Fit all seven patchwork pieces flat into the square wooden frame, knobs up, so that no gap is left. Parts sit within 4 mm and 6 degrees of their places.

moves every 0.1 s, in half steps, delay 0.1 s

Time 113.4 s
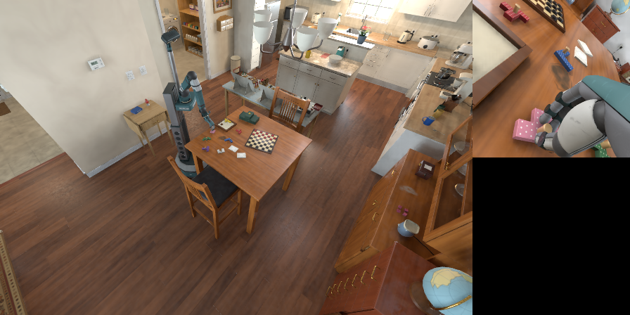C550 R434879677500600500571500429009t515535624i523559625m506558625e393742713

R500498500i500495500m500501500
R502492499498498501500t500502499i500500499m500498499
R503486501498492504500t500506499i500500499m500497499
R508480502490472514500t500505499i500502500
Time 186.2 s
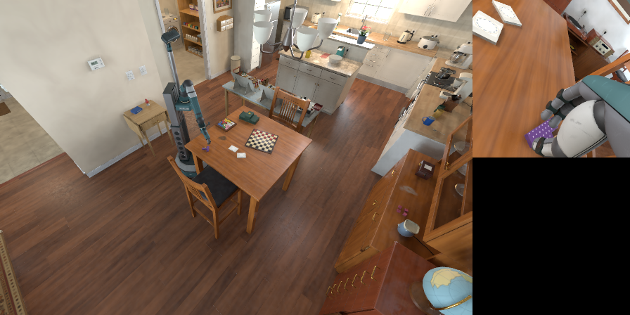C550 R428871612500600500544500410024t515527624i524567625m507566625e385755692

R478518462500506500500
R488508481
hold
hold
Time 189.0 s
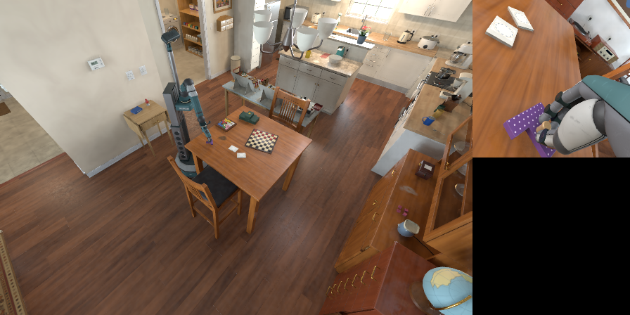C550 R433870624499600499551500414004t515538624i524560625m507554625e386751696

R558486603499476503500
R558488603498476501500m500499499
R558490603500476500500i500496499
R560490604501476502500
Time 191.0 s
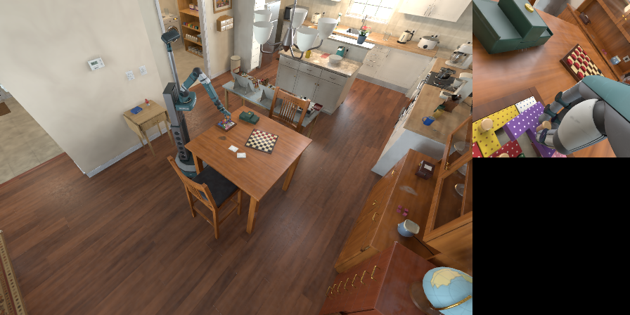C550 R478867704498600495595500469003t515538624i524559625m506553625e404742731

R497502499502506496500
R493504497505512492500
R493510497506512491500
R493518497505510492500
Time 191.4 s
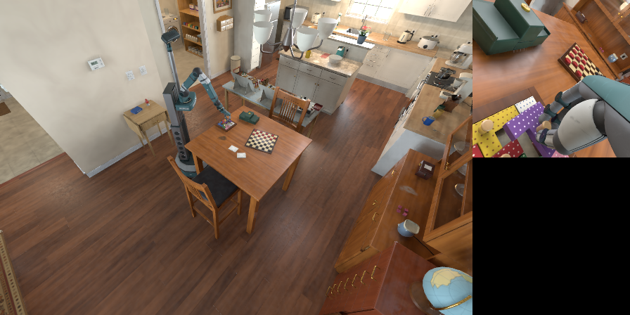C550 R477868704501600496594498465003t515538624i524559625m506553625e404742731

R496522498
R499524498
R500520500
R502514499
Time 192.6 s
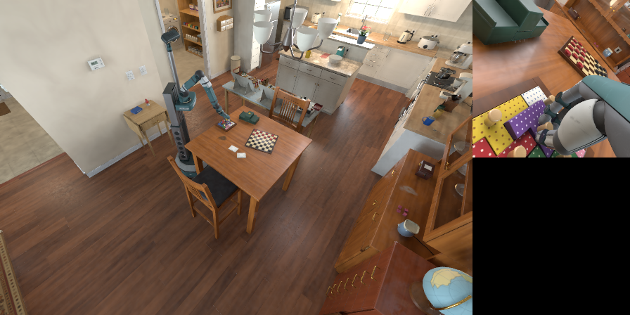C550 R476877703505600498592495461003t515537624i524558625m506553625e409747728

hold
R500502500
R500500500
hold
R501500497
R502504499
R503506501
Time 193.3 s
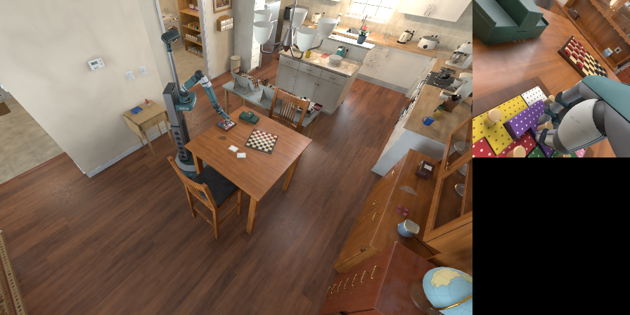C550 R476876703504600498592495461003t515538624i524559625m506554625e409747728

R502506503t501504499
Rt500503499
R501502502
hold
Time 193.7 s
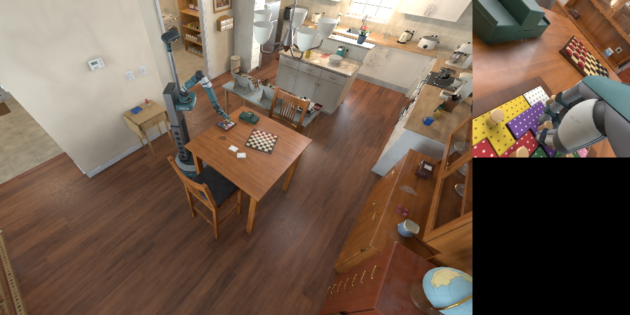C550 R477878703504600498592496461003t515538624i524559625m506554625e410748728

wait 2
Rt500502500i500499500
Rt500499500i500499500m500499500
Rt500498500i500502500m500502500
Rt500496500i500505500m500505500
Rt500491500i500509500m500511500
Rt500491499i500506500m500512500
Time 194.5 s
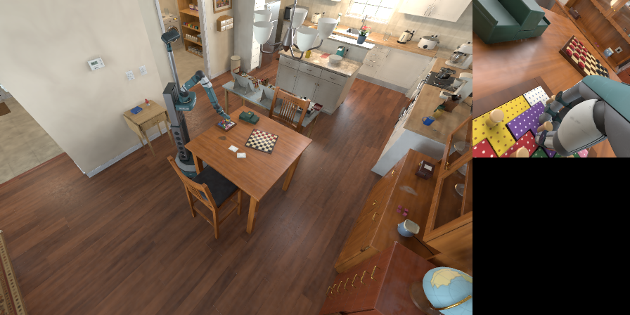C550 R477878703504600498592495461009t515535625i524562625m506557625e410748728

Rt500491499i500502500m500507500
Ri500499500m500502501
Rt500500501
Rt500502501
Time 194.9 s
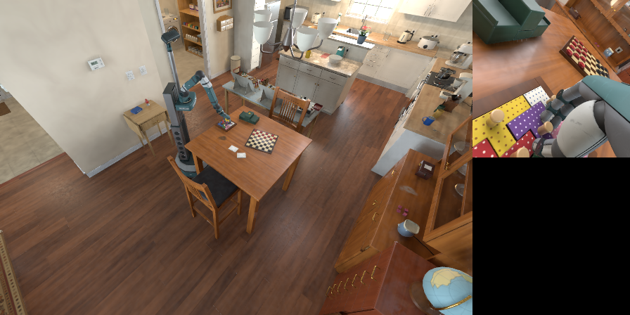C550 R477878703504600498592496461025t515525624i524566625m506566625e410748728

hold
Rt500503500
hold
R500498500
R500490500
R500476500
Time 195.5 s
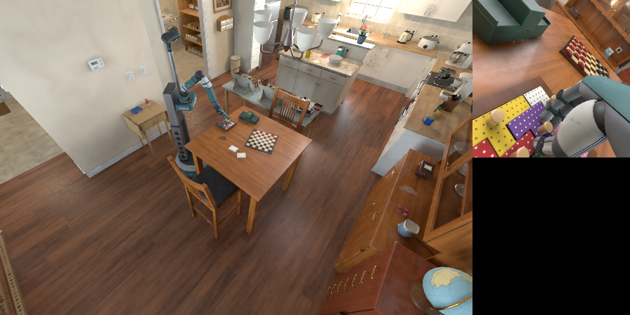C550 R477877704504600498592496461022t515529625i524565625m506565626e410747728

R499460498
R492452498t500488500i500512500m501512500
R480446494501502502500t500484500i500515500m501515500
R460446490501506502500
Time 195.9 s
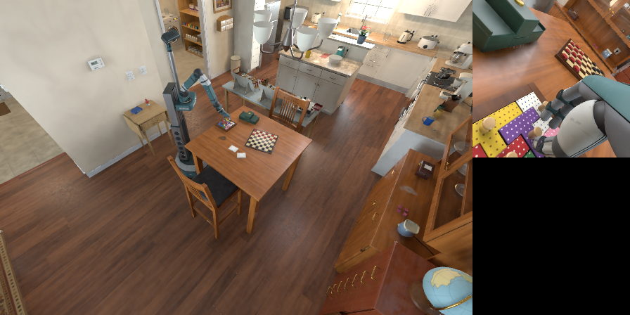C550 R476870703504600498592495461025t515527625i524568625m506568626e405743730

R440450484501510502500
R425456479502512503500
R418464476502514503500
R415472474502514503500
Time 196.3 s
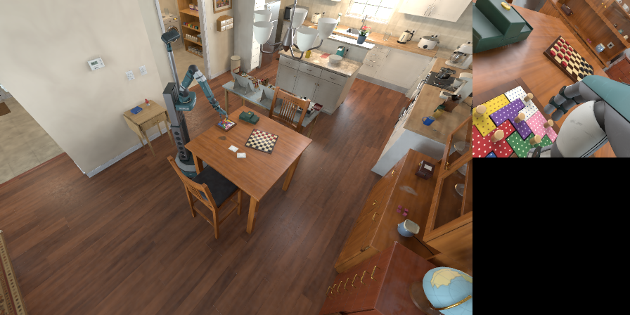C550 R465860701503600499589497455051t515513625i524580625m507580626e393734732

R415480474500516504500
R426488476500514504500
R446496482502510503500
R468500487501506502500
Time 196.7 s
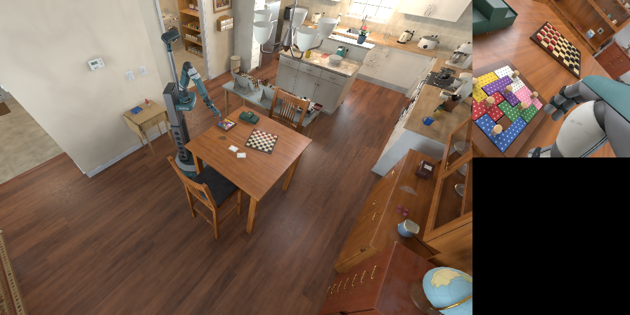C550 R448855696501600500584499446052t515513625i524580625m507580626e381729735

hold
hold
R499502498501500502500
hold
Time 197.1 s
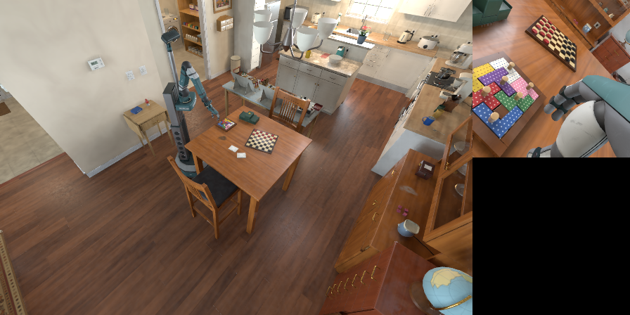C550 R444855695501600500583499444052t515513625i524580625m507580626e379728735

hold
hold
hold
hold
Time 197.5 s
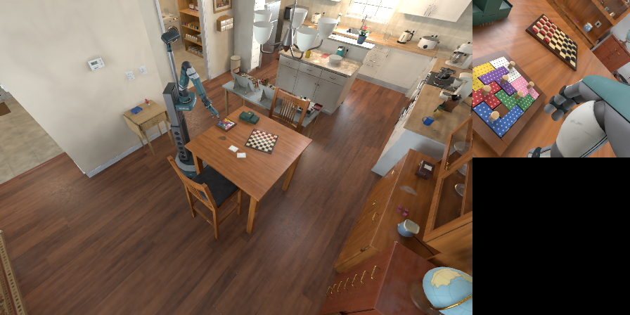C550 R444855695500600500583500444052t515513625i524580625m507580626e379728735

hold
hold
hold
hold
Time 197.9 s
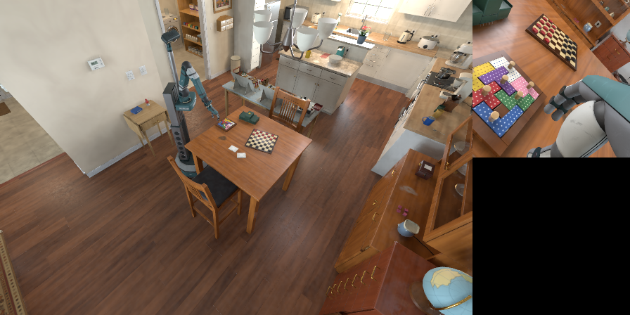C550 R444855695500600500583500444052t515513625i524580625m507580626e379728735

hold
hold
hold
hold
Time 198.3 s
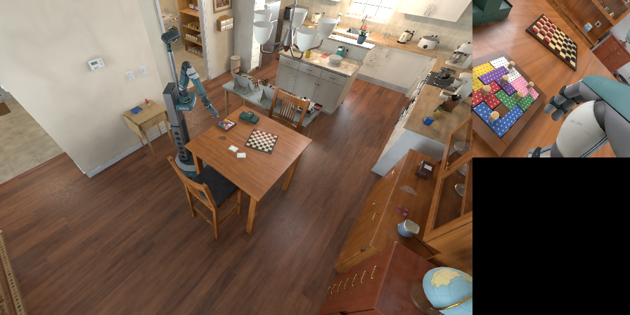C550 R444855695500600500583500444052t515513625i524580625m507580626e379728735

done
